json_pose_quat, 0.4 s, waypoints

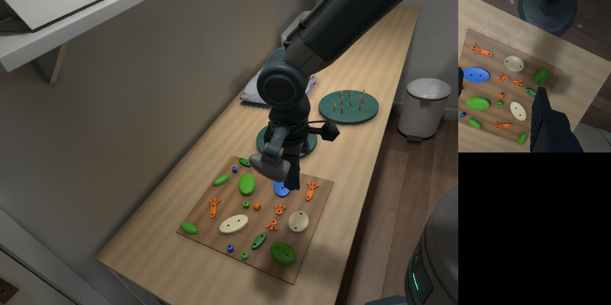R 439 -8 270, 0 0 -100, 4 100 0, 84. Base. Camera 336 397 748, 38 -65 -66, -92 -35 -18
{"arm": {"position": [0.439, -0.008, 0.270], "rotation": [0.002, -0.018, -1.000, 0.000], "gripper": 0.084}, "base": [0.000, 0.000, 0.000]}

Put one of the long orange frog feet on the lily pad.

{"arm": {"position": [0.486, -0.024, 0.238], "rotation": [-0.002, -0.229, -0.973, -0.010]}}
